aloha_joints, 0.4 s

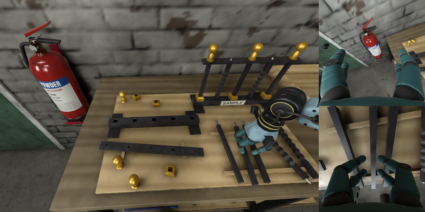R joints -51 98 40 125 -92 78 -41, 371 -332 70, -1 1 -100, -14 -99 -1, 24, tips 19 -20 131, 19 20 131, -19 20 131, -19 -20 131. L joints -3 78 67 119 -96 97 -95, 395 458 461, 86 6 -51, -14 -93 -35, 112, tips 19 66 131, 19 -66 131, -19 -66 131, -19 66 131. Torso joints 761. Base. Head -3 46. Camera 132 -3 548, 69 -3 -72, -4 -100 0
[-0.049, 1.362, 1.163, 2.073, -1.682, 1.698, -1.650, 1.00, 0.019, 0.066, 0.131, 0.019, -0.066, 0.131, -0.019, -0.066, 0.131, -0.019, 0.066, 0.131, -0.885, 1.709, 0.699, 2.176, -1.597, 1.365, -0.723, 0.22, 0.019, -0.020, 0.131, 0.019, 0.020, 0.131, -0.019, 0.020, 0.131, -0.019, -0.020, 0.131, 0.761, 0.000, 0.000, 0.000, -0.044, 0.807]

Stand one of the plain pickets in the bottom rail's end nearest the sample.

[-0.049, 1.362, 1.163, 2.073, -1.682, 1.698, -1.650, 1.00, 0.019, 0.066, 0.131, 0.019, -0.066, 0.131, -0.019, -0.066, 0.131, -0.019, 0.066, 0.131, -0.840, 1.747, 0.573, 2.178, -1.633, 1.280, -0.704, 0.22, 0.019, -0.020, 0.131, 0.019, 0.021, 0.131, -0.019, 0.021, 0.131, -0.019, -0.021, 0.131, 0.761, 0.000, 0.000, 0.000, -0.044, 0.807]
